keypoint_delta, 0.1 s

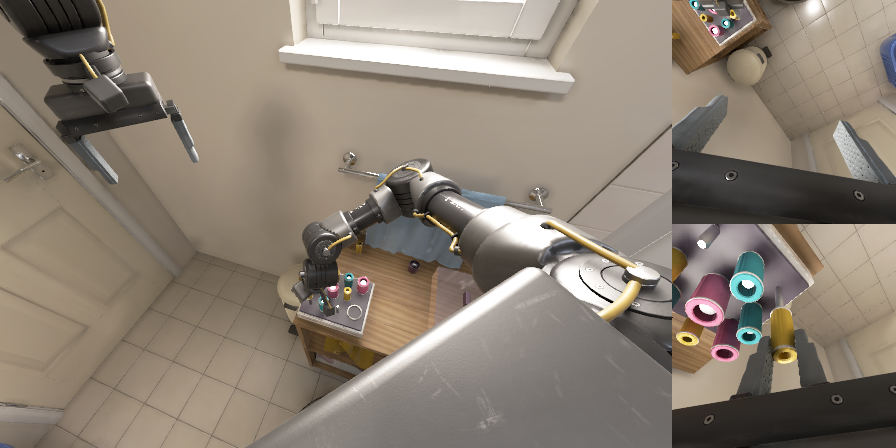R -85 710 347, -23 94 25, -74 0 -67, 23. L -297 241 337, 0 100 0, -88 0 -47, 110. Base. Camera 866, 0 76 65, 100 0 0

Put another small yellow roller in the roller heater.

R500505502483500483516500513 L500500500 B500500500
